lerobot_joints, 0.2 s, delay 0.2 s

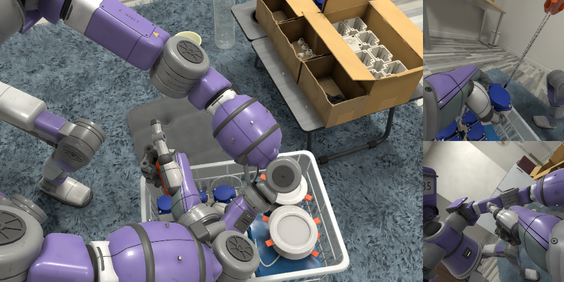R joints 140 8 -132 60 -165 -106 -35, 462 3 642, -99 -16 1, -16 99 1, 0, tips 67 95 79, 22 42 69, 5 42 68, -12 40 66. L joints 103 14 -71 36 -60 89 131, 543 33 388, -76 -18 -62, -24 97 1, 64, tips 15 -5 124, 20 -80 125, 4 -89 126, -13 -83 121. Torso joints 21. Camera 751 -225 1166, -29 50 -82, 89 44 -4
{"right_j1.pos": 139.6, "right_j2.pos": 8.3, "right_j3.pos": -131.9, "right_j4.pos": 60.0, "right_j5.pos": -164.8, "right_j6.pos": -106.5, "right_j7.pos": -35.2, "right_grip.pos": 0, "right_thumb_x.pos": 66.7, "right_thumb_y.pos": 94.8, "right_thumb_z.pos": 79.2, "right_index_x.pos": 21.7, "right_index_y.pos": 42.4, "right_index_z.pos": 68.5, "right_middle_x.pos": 4.9, "right_middle_y.pos": 42.5, "right_middle_z.pos": 68.4, "right_ring_x.pos": -11.8, "right_ring_y.pos": 40.0, "right_ring_z.pos": 66.2, "left_j1.pos": 103.1, "left_j2.pos": 14.2, "left_j3.pos": -70.6, "left_j4.pos": 35.6, "left_j5.pos": -59.7, "left_j6.pos": 88.8, "left_j7.pos": 130.8, "left_grip.pos": 67, "left_thumb_x.pos": 14.9, "left_thumb_y.pos": -5.3, "left_thumb_z.pos": 124.4, "left_index_x.pos": 20.2, "left_index_y.pos": -80.0, "left_index_z.pos": 125.3, "left_middle_x.pos": 3.9, "left_middle_y.pos": -88.5, "left_middle_z.pos": 125.5, "left_ring_x.pos": -12.7, "left_ring_y.pos": -83.4, "left_ring_z.pos": 121.0, "t1.pos": 21.0}

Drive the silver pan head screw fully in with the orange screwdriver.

{"right_j1.pos": 139.4, "right_j2.pos": 8.2, "right_j3.pos": -131.9, "right_j4.pos": 59.7, "right_j5.pos": -164.7, "right_j6.pos": -106.7, "right_j7.pos": -35.1, "right_grip.pos": 0, "right_thumb_x.pos": 64.0, "right_thumb_y.pos": 96.0, "right_thumb_z.pos": 79.4, "right_index_x.pos": 22.0, "right_index_y.pos": 43.8, "right_index_z.pos": 64.0, "right_middle_x.pos": 5.6, "right_middle_y.pos": 44.6, "right_middle_z.pos": 64.4, "right_ring_x.pos": -11.9, "right_ring_y.pos": 40.9, "right_ring_z.pos": 63.7, "left_j1.pos": 97.3, "left_j2.pos": 25.6, "left_j3.pos": -67.7, "left_j4.pos": 55.0, "left_j5.pos": -58.1, "left_j6.pos": 75.6, "left_j7.pos": 142.0, "left_grip.pos": 51, "left_thumb_x.pos": 18.2, "left_thumb_y.pos": -42.5, "left_thumb_z.pos": 118.3, "left_index_x.pos": 19.8, "left_index_y.pos": -57.3, "left_index_z.pos": 120.5, "left_middle_x.pos": 4.0, "left_middle_y.pos": -76.8, "left_middle_z.pos": 124.2, "left_ring_x.pos": -10.8, "left_ring_y.pos": -78.5, "left_ring_z.pos": 120.6, "t1.pos": 21.0}
